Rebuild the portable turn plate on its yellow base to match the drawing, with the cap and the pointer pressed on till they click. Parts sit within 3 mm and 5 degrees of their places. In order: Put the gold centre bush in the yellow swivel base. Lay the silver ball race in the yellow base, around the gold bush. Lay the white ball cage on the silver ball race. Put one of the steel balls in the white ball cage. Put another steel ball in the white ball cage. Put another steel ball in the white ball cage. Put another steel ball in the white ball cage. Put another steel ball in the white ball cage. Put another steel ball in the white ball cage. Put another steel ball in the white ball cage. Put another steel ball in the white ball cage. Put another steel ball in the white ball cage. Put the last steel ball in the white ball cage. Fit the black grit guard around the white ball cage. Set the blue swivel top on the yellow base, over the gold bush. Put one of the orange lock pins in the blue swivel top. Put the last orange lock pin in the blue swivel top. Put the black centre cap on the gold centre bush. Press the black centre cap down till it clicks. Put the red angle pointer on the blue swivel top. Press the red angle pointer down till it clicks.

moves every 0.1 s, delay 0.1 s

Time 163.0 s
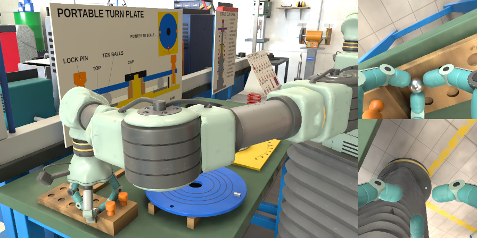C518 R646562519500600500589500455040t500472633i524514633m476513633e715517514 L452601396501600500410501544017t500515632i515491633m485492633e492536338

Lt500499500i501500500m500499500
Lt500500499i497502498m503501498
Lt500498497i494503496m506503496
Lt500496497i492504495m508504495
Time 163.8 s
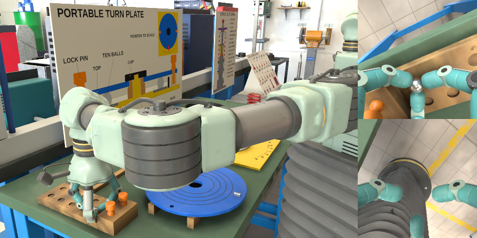C518 R646562519500600500589500455040t500472633i524514633m476513633e715517514 L452601396501600500410501544014t500514631i514492632m487493632e492536338

L501484500
L501470500
L504462503
L514463517500502500500
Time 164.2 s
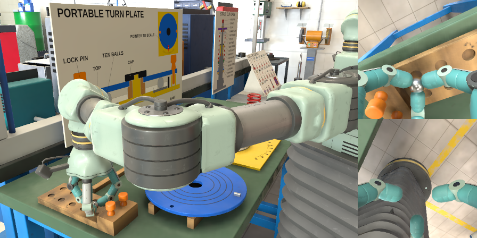C518 R646562519500600500589500455040t500472633i524514633m476513633e715517514 L452594396500600500410500544014t500514631i513492632m487493632e492535338

L525471534500503500500
L534482548500504500500
L539491555500504500500
L541496558500504499500
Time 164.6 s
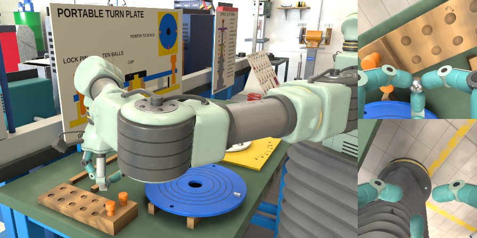C518 R646562519500600500589500455040t500472633i524514633m476513633e715517514 L459587406500600500412500547014t500514631i513492632m487493632e490535341

L542498559500504499500
L542498559500504500500
Re499501501 L543498558500504500500e481498551
L543498558500505500500
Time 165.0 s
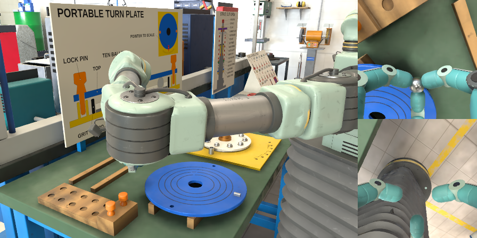C518 R646562519500600500589500455040t500472633i524514633m476513633e715517514 L474587428500600500414500551014t500514631i513492632m487493632e482535358

L542498558501505500500
L542498559501505500500
L542499559501504500500
L542499559500504499500
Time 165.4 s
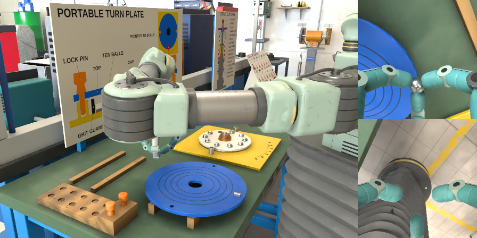C518 R646562520500600500589500455040t500472633i524514633m476513633e715517514 L486587444500600500417500555014t500514631i513492632m487493632e478535372

L542499559500504499500
L542498559500504500500
L542498559501504500500
L542498558501504500500
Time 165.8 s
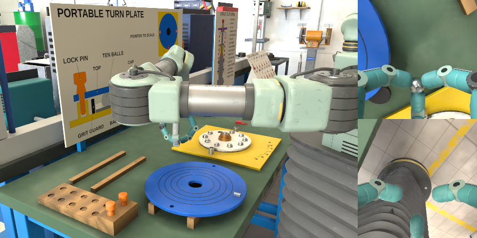C518 R646563520500600500589500455040t500472633i524514633m476513633e715517514 L501587466500600499419501559014t500514631i513492632m487493632e477535400

L542499558501505500500
L542499558500505500500
L542499558500505500500
L542498558501504500500
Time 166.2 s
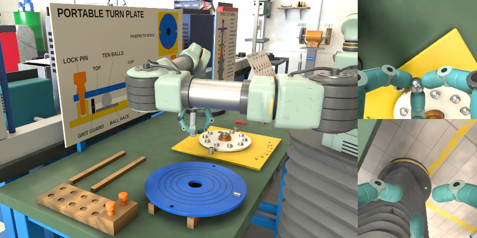C518 R647563520500600500589500455040t500472633i524514633m476513633e715517514 L512587482501600499422501563014t500514631i513492632m487493632e481535416

L542498558501504500500
L542498558501504500500
L541500558501504500500
L540504556501504500500
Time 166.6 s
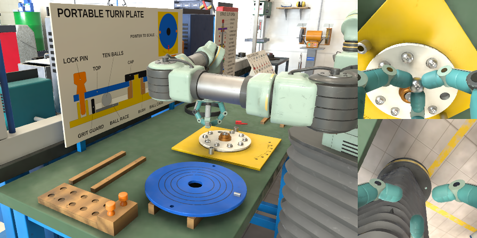C518 R647563520500600500589500455040t500472633i524514633m476513633e715517514 L528587504501600499426501567014t500514631i513492632m487493632e494534442

L536510551501504500500
L526520536
L515528520
L505528507501501500500
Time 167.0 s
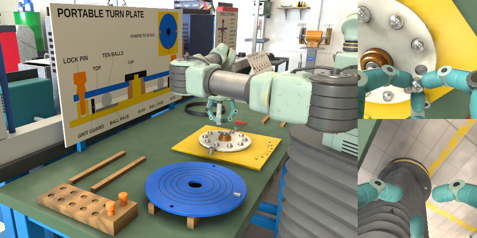C518 R647563520500600499589500455040t500472633i524514633m476513633e715517514 L537591517500600499428501569014t500514631i513492632m487493632e504535453

L501523501t500498499i495502497m505503497
L500514499t500499500i498501499m502501499
Lt500501500i501500500m499500500
Lt500502500i502499500m498499500
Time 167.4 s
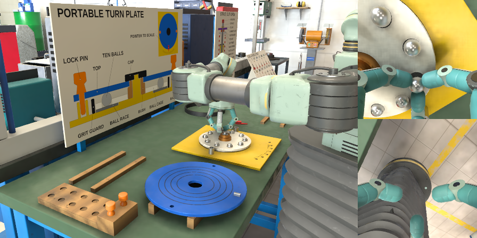C518 R647563520500600500589500455040t500472633i524514633m476513633e715517514 L537598518501600500428501570015t500515632i514492632m486493632e505541455

Lt500503500i503498500m497498500
hold
Lt500502500
Lt500502500m499499500
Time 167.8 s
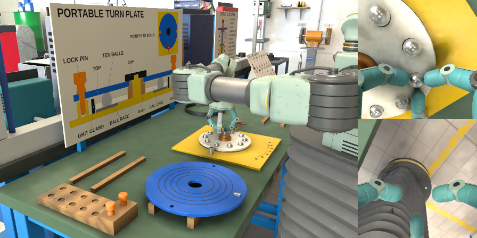C518 R647563520500600499589500455040t500472633i524514633m476513633e715517514 L538599518501600500428500570022t500518632i517490632m483491632e505541455

hold
hold
Lm500499500
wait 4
L499499497
L498499497
hold
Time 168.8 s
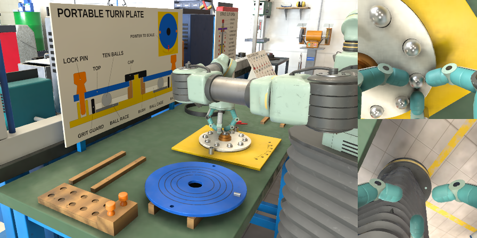C518 R647563520500600499589500455040t500472633i524514633m476513633e715517514 L538599518501600500428500570023t500520632i517490632m483490633e505541455

hold
hold
L500491499
L500482499
L501468499
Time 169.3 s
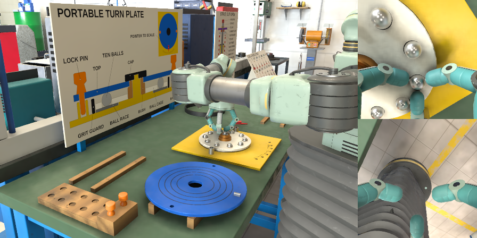C518 R647563520500600499589500455040t500472633i524514633m476513633e715517514 L537598518501600500428500570023t500520632i517490632m483490633e505540455

L501456498
L500444496
L497438491
L491445475
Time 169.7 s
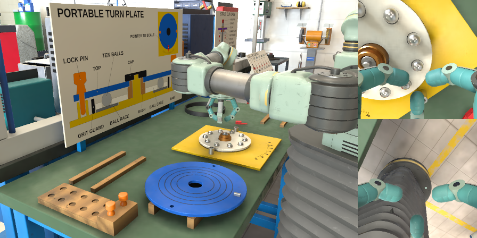C518 R647563520500600499589500455040t500472633i524514633m476513633e715517514 L537587518500600500428500570024t500520632i517490632m483490633e505533455

L485458457
L479473442
L476482435e463497451
L475488432
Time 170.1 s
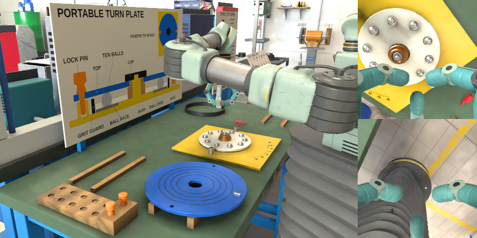C518 R647563520500600499589500455040t500472633i524514633m476513633e715517514 L532571505500600501428500570024t500520632i517490632m483490633e495523442

L476490431
L476491431
L476490431
L475490431
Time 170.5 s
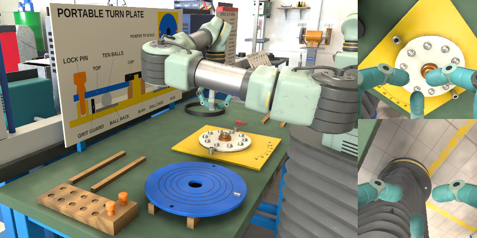C518 R647563520500600499589500455040t500472633i524514633m476513633e715517514 L525568486500600501428500570024t500520632i517490632m483490633e487523428

L475491431
L475491430
L476491432
L478491435
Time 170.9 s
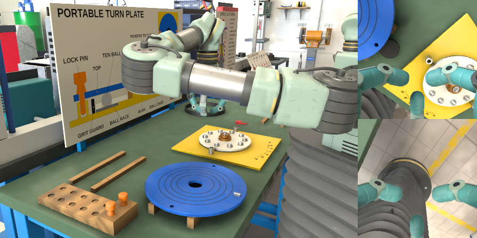C518 R647563520500600499589500455040t500472633i524514633m476513633e716517514 L517566464500600501428500570024t500520632i517490632m483490633e479523407

L480492442
L484493453
L489495465
L494496479
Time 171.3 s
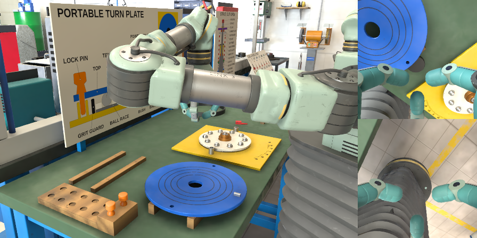C518 R647562519500600500589500455040t500472633i524514633m476513633e715517514 L510563445501600501428500570024t500520632i517490632m483490633e478523385

hold
hold
L500499499
hold
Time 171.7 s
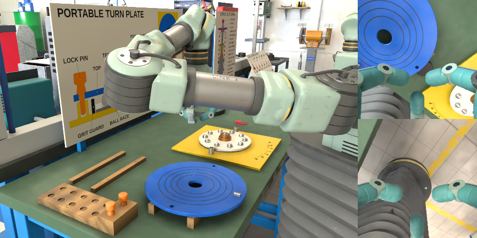C518 R647563520500600499589500455040t500472633i524514633m476513633e715517514 L508563440501600500428501570024t500520632i517490632m483490633e478524380

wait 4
L501499500
hold
hold
L501499499
hold
hold
Rt500497502i503502503m497502503
Rt500479508i520511510m481512510
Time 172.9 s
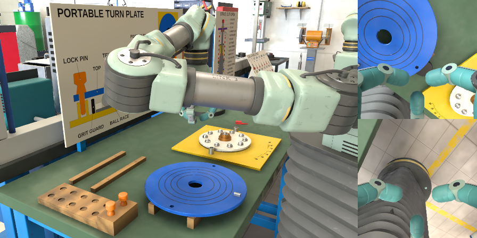C518 R647562520500600500589500455040t500472633i524514633m476514633e715517514 L508563440501600500428501570024t500520632i517490632m483490633e478524380

Rt500448507i546527509m454527509
Rt500435496i561535495m439536495
Rt500444486i551530485m448530485
hold
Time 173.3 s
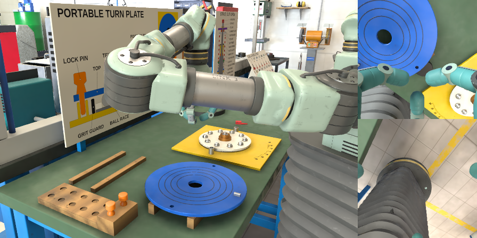C518 R647562520500600500589500455142t500412638i576544641m423544641e715517514 L508563440501600500428501570024t500520632i517490632m483490633e478524380

Rt500487492
Ri504502497
hold
B500499503
B501496511
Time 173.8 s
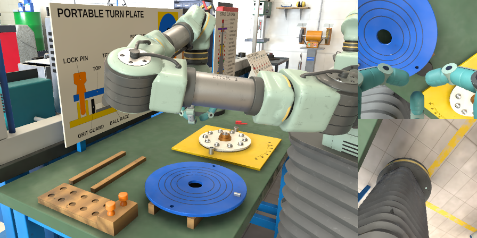C518 R646562520500600500589500455142t500392627i596555628m404555629e715517515 L508563440501600500428501570024t500520632i517490632m483490633e478524380

B503492522
B504488533
B506484544
B507481554
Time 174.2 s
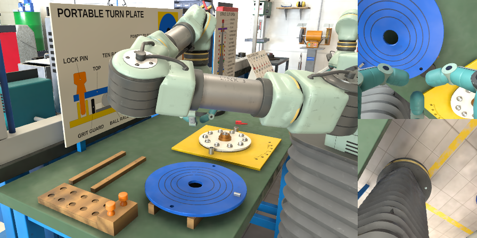C518 R642562523500600500592500461142t500391627i596555628m404555629e711517522 L508563436501600500424501565024t500520632i517490632m483490633e482524374

B508478562
B509475569
B510474574
B511473577
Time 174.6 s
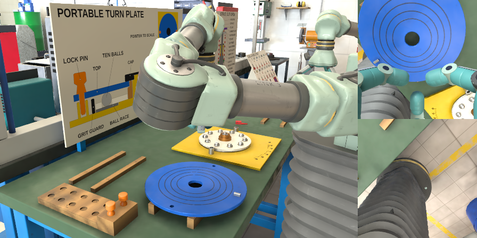C518 R624562534500600500598500481142t500391627i596555628m404555629e688517551 L512563421501600500412501548024t500520632i517490632m483490633e501524353

B511472579
B511472579
B510473576
B510475571
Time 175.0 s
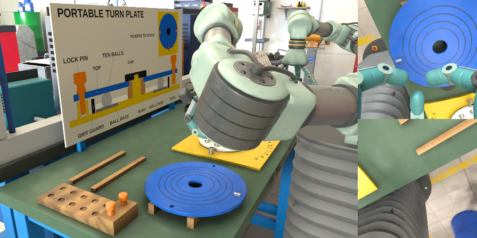C518 R604563541500600499600500501142t500391627i596555628m404555629e668517568 L518563407501600500404501529024t500520632i517490632m483490633e519524340

B509477566
B508479559
B506482550
B505486540
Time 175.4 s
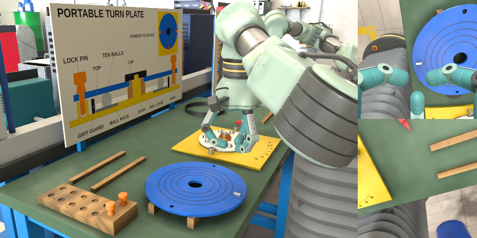C518 R584563544500600500598500521142t500391627i596555628m404555629e641517583 L526563396501600500400501509024t500520632i517490632m483490633e541524330

B503490529
B502494517
hold
hold
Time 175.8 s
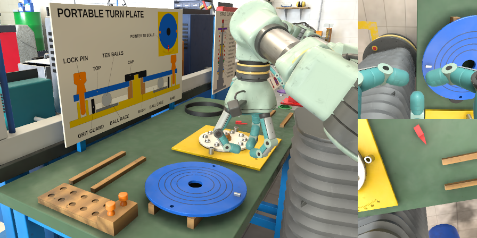C518 R575563544500600500595500530142t500391627i596555628m404555629e628517588 L531563391500600500400500500024t500520632i517490632m483490633e552524326

hold
hold
hold
R497501506t500502502i498499501m502499501
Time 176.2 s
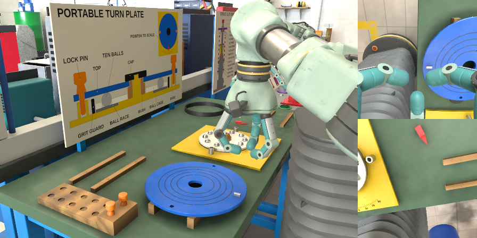C518 R575562544500600500595500530142t500391627i596555628m404555629e628517588 L531563391501600500400501500024t500520632i517490632m483490633e551524326

R492503512t500511509i490494507m510494507
R484507523t500512510i489493508m511493508
R477511532t500513510i489494508m510494507
R470514541t500511508i490494508m509495507
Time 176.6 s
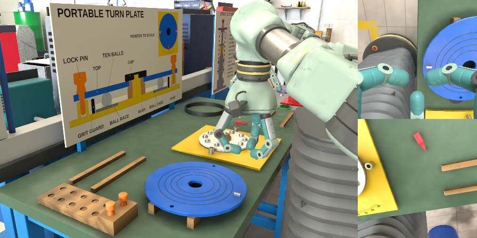C518 R572564548500600499595500530142t500402636i586550635m414550636e628518588 L531563391501600500400501500024t500520632i517490632m483490633e551524326

R466516548500499500500t500511507i489494508m511494508
R463517552t500510507i490494508m511494508
R462518554t500509505i490494506m511494506
R462518554t500508502i496498503m504498503
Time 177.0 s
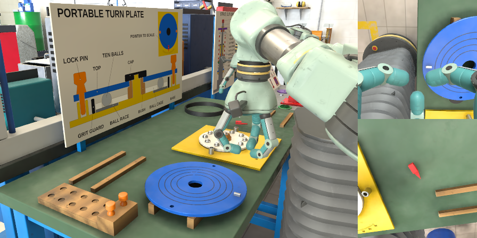C518 R561569563501600499595500531142t500415645i575543645m425543644e626520588 L531563391501600500400501500024t500520632i517490632m483490633e551524326

R461518554501499501500t500501500i495497501m503498501
R461518554m503498500
R461518554t500499500
R461518554t500503500
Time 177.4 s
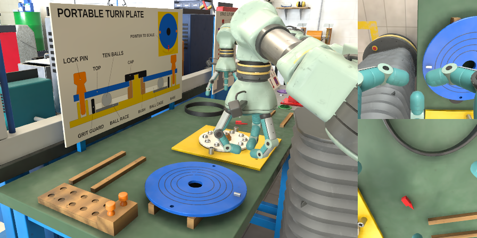C518 R546576583501600498595500532142t500418646i568539647m432539646e616521586 L531563391500600500400500500024t500520632i517490632m483490633e551524326

R462518553t500504502i495497502m506497502
R465519548t500502500i500501500m500500501
R469519542501499501500i501501500m499501500
R477519530
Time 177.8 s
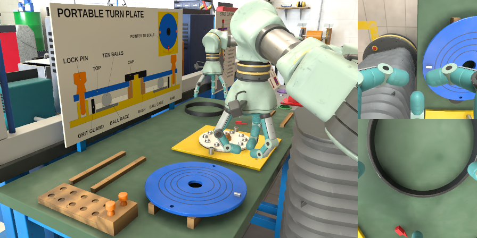C518 R536582598501600498595500532138t500422647i566539647m434539647e606523583 L531563391500600500400500500024t500520632i517490632m483490633e551524326

R486517519
R493512509
hold
hold
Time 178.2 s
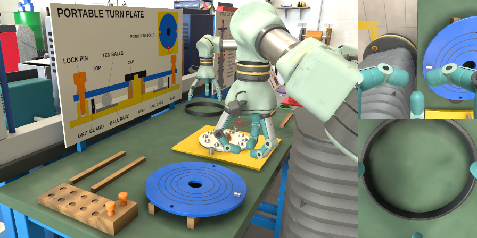C518 R531588604501600499595500533141t500422647i568540647m432540647e597526579 L531563391501600500400501500024t500520632i517490632m483490633e552524326

hold
R501499499
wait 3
R502504500
R502511501
